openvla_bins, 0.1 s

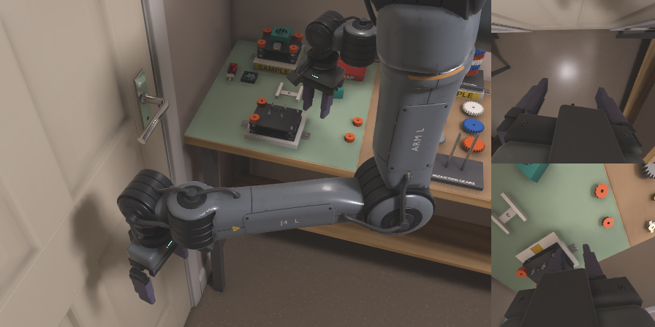R 170 -134 1198, 0 69 73, 79 44 -42, 38. L -145 196 893, 0 69 72, 47 -64 61, 94. Base. Camera 852, 0 -69 -72

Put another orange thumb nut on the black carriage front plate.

140 133 127 128 101 99 102 128 128 128 128 128 128 255 128 128 128
